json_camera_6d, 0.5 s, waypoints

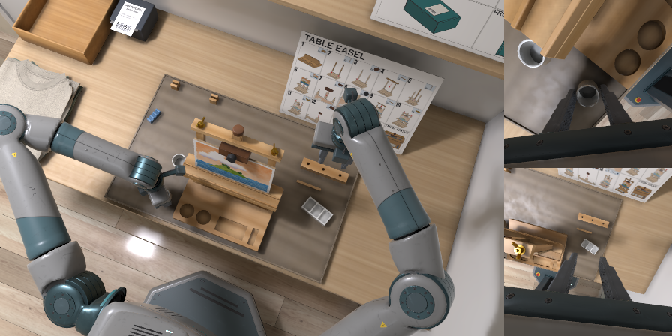R 197 -18 1139, 0 28 96, 97 23 -7, 44. L -274 83 1453, 0 28 96, 42 87 -25, 50. Camera 1455, 0 -28 -96
{"right": {"position": [0.197, -0.018, 1.139], "rotation": [0.237, -0.933, 0.272, 0.972, 0.228, -0.066], "gripper": 0.044}, "left": {"position": [-0.274, 0.083, 1.453], "rotation": [0.909, -0.400, 0.117, 0.417, 0.873, -0.253], "gripper": 0.050}}

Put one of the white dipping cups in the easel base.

{"right": {"position": [0.196, -0.018, 1.139], "rotation": [0.237, -0.933, 0.272, 0.972, 0.227, -0.066], "gripper": 0.044}, "left": {"position": [-0.273, 0.081, 1.443], "rotation": [0.913, -0.392, 0.116, 0.409, 0.875, -0.258], "gripper": 0.033}}
